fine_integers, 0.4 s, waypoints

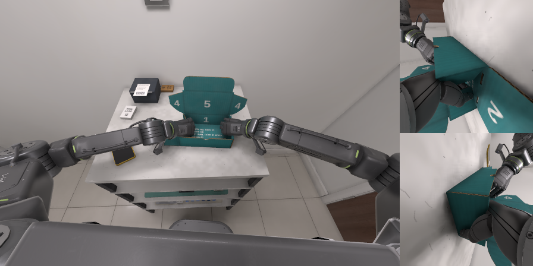R 505 -97 870, 69 -5 -72, -1 100 -8, 5, tips 10 31 104, 17 50 104, 4 48 105, -11 50 101, -23 48 92. L 502 82 870, 76 8 -64, -3 100 8, 0, tips 14 -37 103, 15 -47 105, 4 -44 106, -10 -40 102, -23 -41 91. Base. Camera 124 6 1356, 59 3 -81, 6 -100 0
50528,-9667,87048,-465,23754,-858,508,995,3136,10386,1705,4963,10354,376,4845,10498,-1058,4970,10124,-2332,4807,9188,50247,8160,86989,63,22734,1110,0,1403,-3708,10314,1529,-4749,10539,436,-4388,10613,-990,-3969,10180,-2284,-4100,9121,0,0,0

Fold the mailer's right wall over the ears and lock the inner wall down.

50522,-9558,85986,-928,23498,-1835,0,1695,6230,8688,1705,3867,9956,378,3846,9999,-959,4689,10105,-2332,4707,9088,50556,8458,86624,70,22668,1113,0,1393,-3457,10308,1542,-5021,10537,435,-4660,10613,-982,-4291,10165,-2282,-4356,9119,0,-6,-4
